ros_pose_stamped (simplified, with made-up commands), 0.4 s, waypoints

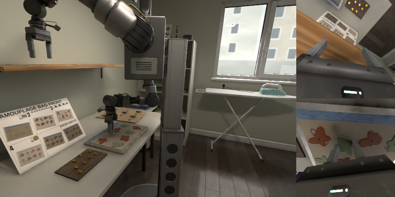R 277 -111 58, 0 0 -100, -7 -100 0, 42. L 550 99 540, 0 0 -100, 0 100 0, 110. Base. Camera 14 881 524, 1 -97 -23, -100 -2 2
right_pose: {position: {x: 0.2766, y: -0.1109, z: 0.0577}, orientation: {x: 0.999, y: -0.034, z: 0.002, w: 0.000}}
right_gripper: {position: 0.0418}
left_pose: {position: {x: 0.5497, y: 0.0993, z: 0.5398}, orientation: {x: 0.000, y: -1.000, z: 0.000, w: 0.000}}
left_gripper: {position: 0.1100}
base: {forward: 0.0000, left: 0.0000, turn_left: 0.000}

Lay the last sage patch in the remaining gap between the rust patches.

right_pose: {position: {x: 0.2731, y: -0.1086, z: 0.0565}, orientation: {x: 0.999, y: -0.036, z: 0.000, w: -0.001}}
right_gripper: {position: 0.0318}
left_pose: {position: {x: 0.5500, y: 0.0996, z: 0.5397}, orientation: {x: 0.000, y: -1.000, z: 0.000, w: 0.000}}
